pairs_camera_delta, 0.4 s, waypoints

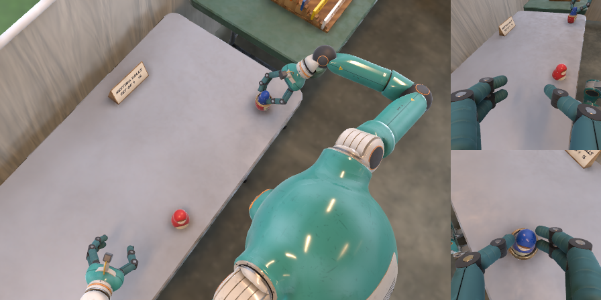R 139 -187 1651, -71 43 56, -41 -90 17, 30, tips 0 -25 145, 12 22 147, -12 23 147. L -282 251 1280, 6 -49 87, 95 28 9, 54, tips 0 36 145, 12 -35 146, -12 -35 146. Base. Camera 2245, 7 -40 -91

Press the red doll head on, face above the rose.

R: position x=+7 y=-18 z=-33 rotation rx=-0.1 ry=+0.2 rz=+0.2 grip=+26 thumb thumb_x=+0 thumb_y=-12 thumb_z=+0 index index_x=+0 index_y=+14 index_z=+0 middle middle_x=+0 middle_y=+13 middle_z=+0 | L: position x=+47 y=-21 z=+59 rotation rx=-4.3 ry=+5.9 rz=+18.1 grip=+1 thumb thumb_x=+0 thumb_y=+0 thumb_z=+0 index index_x=+0 index_y=+0 index_z=+0 middle middle_x=+0 middle_y=+0 middle_z=+0 | base forward=+0 left=+0 turn_left=+0.0
